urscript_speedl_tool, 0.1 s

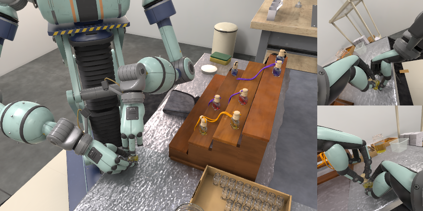R -90 594 532, 68 62 40, 51 0 -86, 5, tips 15 33 124, 15 61 126, 7 45 63, -10 43 56. L -89 547 535, 1 100 -1, -5 1 100, 5, tips 16 -35 125, 24 -53 125, 6 -59 126, -10 -43 56. Camera 609, -1 59 81, 100 1 0

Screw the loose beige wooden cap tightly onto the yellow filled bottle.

speedl(in_tool([0.000, 0.000, 0.000, 0.00, 0.00, 0.00]), a=5) # right
rq_move(255) # right
set_thumb([0.000, 0.000, 0.000]) # right
set_index([0.000, 0.000, 0.000]) # right
set_middle([0.000, 0.000, 0.000]) # right
set_ring([0.000, 0.000, 0.000]) # right
speedl(in_tool([0.002, 0.003, 0.012, 0.00, 0.00, 0.00]), a=5) # left
rq_move(255) # left
set_thumb([0.000, 0.000, 0.000]) # left
set_index([0.000, 0.000, 0.000]) # left
set_middle([0.000, 0.000, 0.000]) # left
set_ring([0.000, 0.000, 0.000]) # left
